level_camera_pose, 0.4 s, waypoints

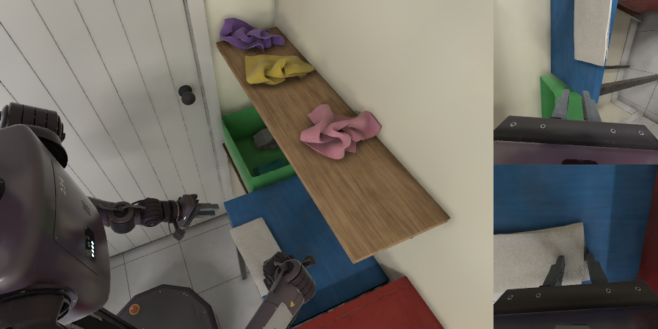R 58 980 293, 6 99 13, 45 8 -89, 38. L -152 904 509, 79 53 31, -49 85 -20, 22. Base. Camera 1800, -4 79 61, 100 5 0
R515745323506599513545508411038 L462726377579553531451585480022 B500500500

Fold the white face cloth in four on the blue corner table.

R514746324
